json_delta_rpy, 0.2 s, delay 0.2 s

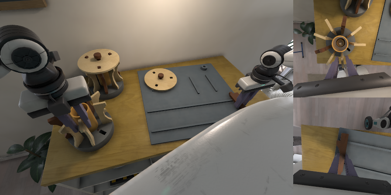R 223 -618 31, -4 -10 -99, 34 93 -11, 21. L 414 24 157, 0 0 -100, -13 -99 0, 28. Base. Head -32 50. Camera 135 -41 533, 54 -34 -77, -53 -85 0

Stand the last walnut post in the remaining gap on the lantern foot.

{"right": {"position": {"x": 0.0, "y": 0.3, "z": 10.7}, "grip": 0.00}, "left": {"position": {"x": -0.2, "y": 0.2, "z": 11.0}}}
